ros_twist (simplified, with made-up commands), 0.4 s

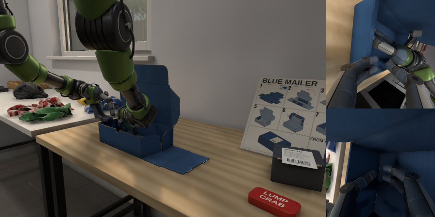R 495 154 27, 36 61 -70, 23 -79 -57, 10, tips 0 -15 145, 12 14 147, -12 11 145. L 424 164 106, 16 -73 -66, 14 -65 75, 15, tips 0 19 146, 12 -13 146, -12 -13 145. Base. Camera -72 -618 330, 70 68 -21, 70 -72 1

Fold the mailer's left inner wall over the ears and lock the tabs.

right_twist: {linear: {x: -0.001, y: -0.001, z: 0.004}, angular: {x: 0.00, y: 0.00, z: 0.00}}
right_gripper: {position: 0.051}
right_thumb: {thumb_x: 0.000, thumb_y: 0.000, thumb_z: 0.000}
right_index: {index_x: 0.000, index_y: 0.000, index_z: 0.000}
right_middle: {middle_x: 0.000, middle_y: 0.000, middle_z: 0.000}
left_twist: {linear: {x: 0.001, y: 0.004, z: 0.017}, angular: {x: 0.00, y: 0.00, z: 0.00}}
left_gripper: {position: 0.063}
left_thumb: {thumb_x: 0.000, thumb_y: 0.017, thumb_z: 0.000}
left_index: {index_x: 0.000, index_y: -0.025, index_z: -0.008}
left_middle: {middle_x: 0.000, middle_y: -0.028, middle_z: -0.008}
cmd_vel: {linear: {x: 0.000, y: 0.000}, angular: {z: 0.000}}
